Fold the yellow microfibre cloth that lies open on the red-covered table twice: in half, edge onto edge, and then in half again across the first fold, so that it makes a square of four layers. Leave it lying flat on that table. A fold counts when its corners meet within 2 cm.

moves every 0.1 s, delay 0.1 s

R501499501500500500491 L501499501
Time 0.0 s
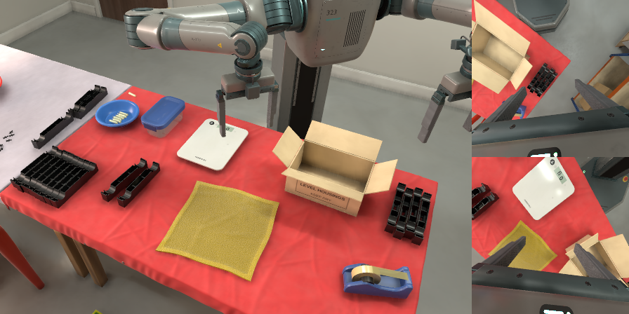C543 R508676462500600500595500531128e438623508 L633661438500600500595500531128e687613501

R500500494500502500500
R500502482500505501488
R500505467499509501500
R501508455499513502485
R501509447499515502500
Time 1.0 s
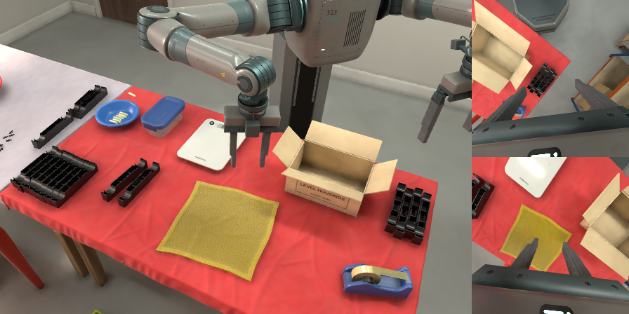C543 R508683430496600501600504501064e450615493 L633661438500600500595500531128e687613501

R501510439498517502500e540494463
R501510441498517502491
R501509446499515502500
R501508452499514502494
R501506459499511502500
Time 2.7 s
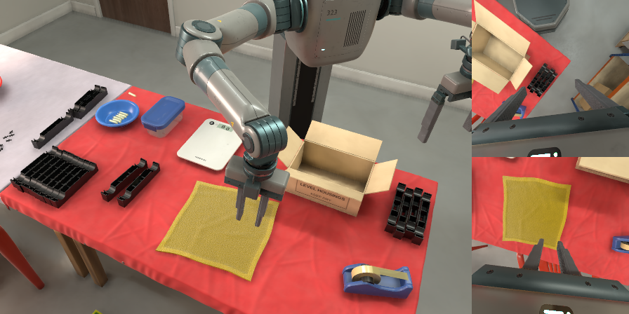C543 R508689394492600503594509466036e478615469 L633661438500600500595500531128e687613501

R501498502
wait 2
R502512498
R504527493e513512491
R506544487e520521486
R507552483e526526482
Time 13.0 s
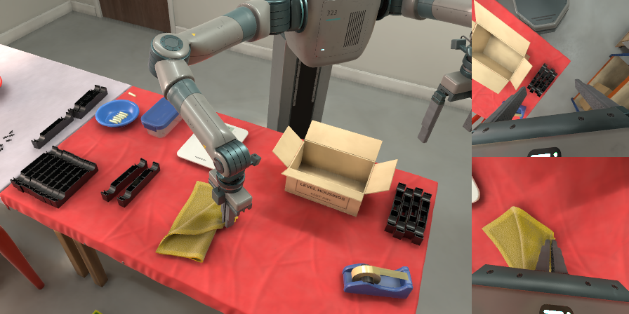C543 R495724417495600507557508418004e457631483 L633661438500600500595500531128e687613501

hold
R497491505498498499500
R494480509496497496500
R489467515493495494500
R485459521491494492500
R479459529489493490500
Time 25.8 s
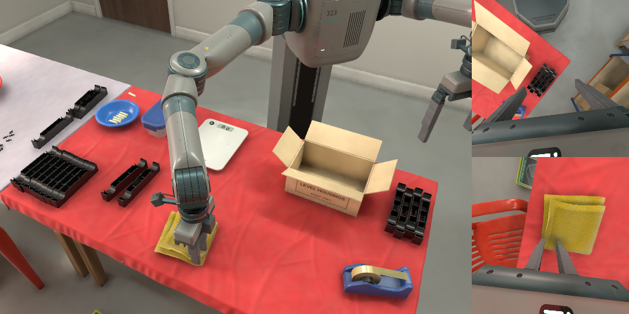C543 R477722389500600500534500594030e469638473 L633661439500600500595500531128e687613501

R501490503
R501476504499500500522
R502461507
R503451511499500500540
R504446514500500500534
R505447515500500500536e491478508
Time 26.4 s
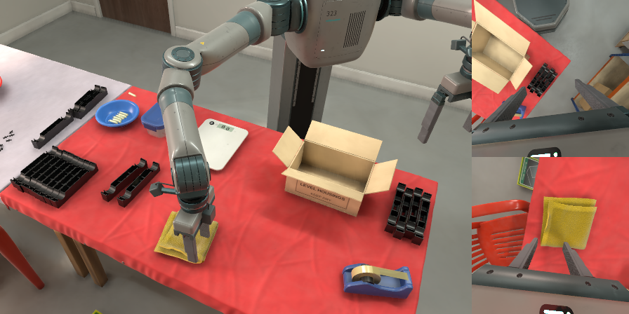C543 R477710391500600499534501594086e464632477 L633661438500600500595500531128e687613501

R505451514
R504456513501500500512
R503462510
R502468507
R502479505
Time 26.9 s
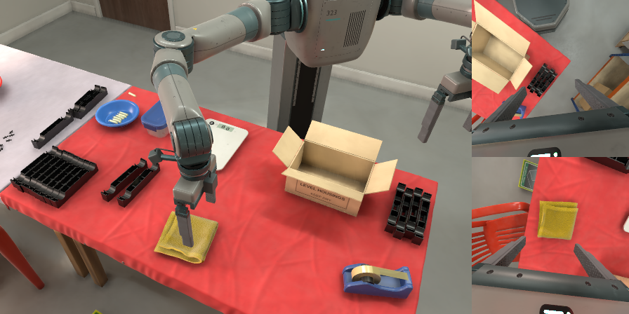C543 R479693396500600500534500594128e461626480 L633661438500600500595500531128e687613501

R501489503
hold
hold
hold
hold
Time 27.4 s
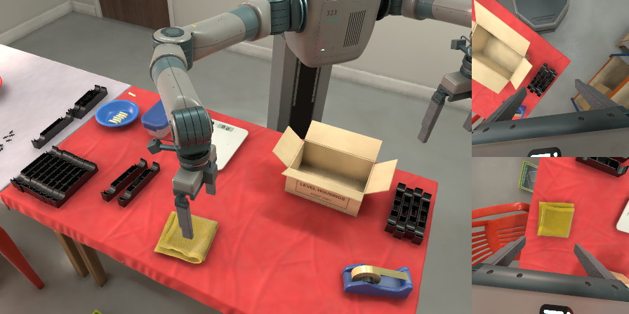C543 R479688397500600500534500594128e460624480 L633661438500600500595500531128e687613501

hold
hold
hold
hold
hold
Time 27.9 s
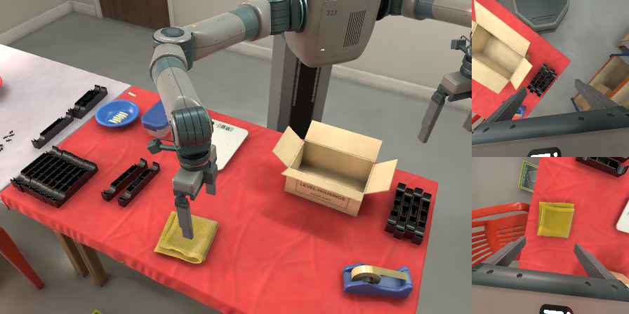C543 R479688397500600500534500594128e460624480 L633661438500600500595500531128e687613501

hold
hold
hold
hold
hold
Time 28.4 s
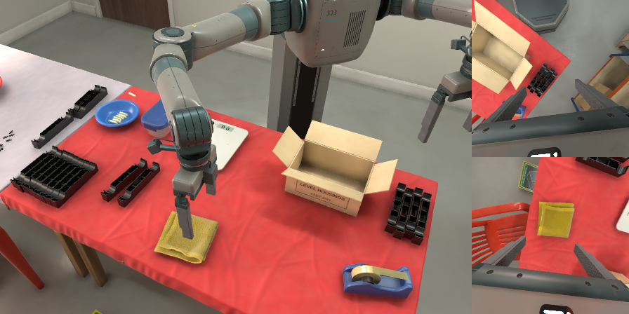C543 R479688397500600500534500594128e460624480 L633661438500600500595500531128e687613501

done
